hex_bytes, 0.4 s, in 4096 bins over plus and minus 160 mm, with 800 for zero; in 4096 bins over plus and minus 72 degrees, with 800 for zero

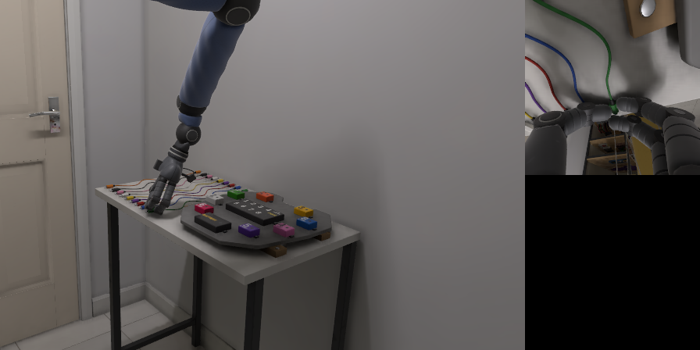R -315 507 1352, -40 90 -20, 35 -5 -93, 0, tips 0 -13 158, 15 15 158, -15 5 158. Base. Camera 1335, 2 27 96, 100 -6 0

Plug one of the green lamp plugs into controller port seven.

6ED8607DC8669017DEFFF8007E581480080080080080F80C800800800
